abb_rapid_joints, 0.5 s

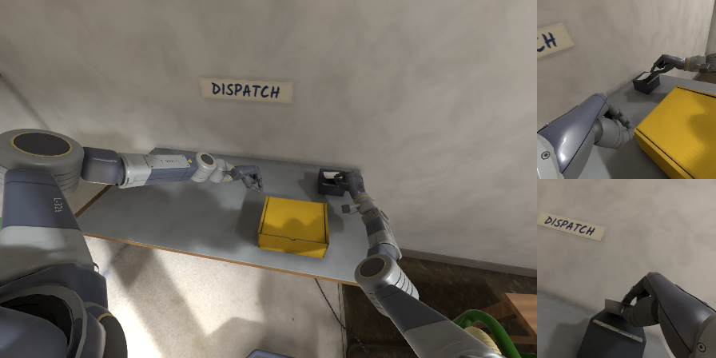R joints 1 52 45 16 87 -47 -117, 787 -169 119, 72 48 -51, 58 0 82, 0, tips 17 42 123, 18 52 125, 6 45 63, -10 43 56, -22 42 51. L joints 41 98 -124 76 -10 17 135, 611 137 176, 2 -42 -91, -89 41 -20, 0, tips 14 -40 124, 17 -51 125, 7 -44 68, -10 -41 60, -21 -41 54. Torso joints 619. Base. Head 10 42. Camera 117 15 686, 73 13 -67, 17 -98 0
T_ROB_R: MoveAbsJ [1.5,52.4,45.2,16.0,87.2,-46.8,-116.6], vmax, fine, tool0;
T_ROB_R: g_MoveTo 0.0;
T_ROB_R: Set_thumb [16.5,42.0,123.4];
T_ROB_R: Set_index [17.9,52.2,125.2];
T_ROB_R: Set_middle [6.2,45.2,62.8];
T_ROB_R: Set_ring [-9.9,42.9,55.9];
T_ROB_R: Set_little [-21.9,41.7,51.1];
T_ROB_L: MoveAbsJ [41.2,98.3,-123.8,76.3,-10.4,17.2,135.1], vmax, fine, tool0;
T_ROB_L: g_MoveTo 0.0;
T_ROB_L: Set_thumb [14.4,-39.5,124.0];
T_ROB_L: Set_index [17.4,-50.9,125.5];
T_ROB_L: Set_middle [6.5,-44.0,68.1];
T_ROB_L: Set_ring [-9.6,-41.3,60.1];
T_ROB_L: Set_little [-21.2,-40.5,54.4];
Set_torso [618.6];
Set_base [0.0,0.0,0.0];
Set_head [10.0,42.1];

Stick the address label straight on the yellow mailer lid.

T_ROB_R: MoveAbsJ [0.2,53.3,43.7,19.9,85.2,-45.1,-111.3], vmax, fine, tool0;
T_ROB_R: Set_thumb [17.2,52.7,119.2];
T_ROB_R: Set_index [19.2,39.3,119.9];
T_ROB_R: Set_middle [6.3,44.6,62.7];
T_ROB_R: Set_ring [-9.9,43.2,55.7];
T_ROB_R: Set_little [-21.6,41.7,51.2];
T_ROB_L: Set_thumb [14.7,-42.9,123.1];
T_ROB_L: Set_index [18.1,-47.5,124.4];
T_ROB_L: Set_middle [6.5,-44.0,68.3];
T_ROB_L: Set_ring [-9.7,-41.5,59.9];
T_ROB_L: Set_little [-20.4,-39.8,55.1];
Set_base [0.1,0.2,0.0];
